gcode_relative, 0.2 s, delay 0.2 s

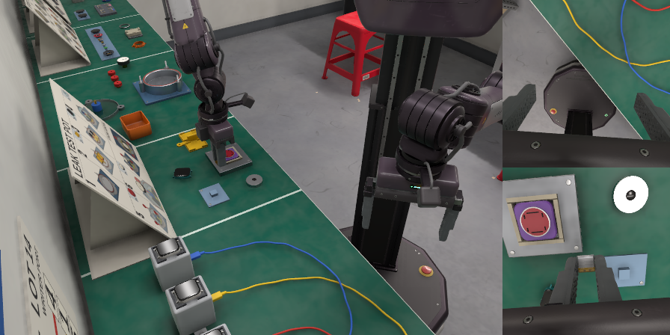R 187 -427 864, 0 0 -100, 73 68 0, 18. L 444 -1 989, 0 0 -100, 0 -100 0, 110. Base. Camera 971 -82 1517, -74 -25 -63, -28 96 -5

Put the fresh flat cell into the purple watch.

T1 G91 G1 X-22.3 Y-1.4 Z-4.0 A0.0 B0.0 C0.0 S13.7
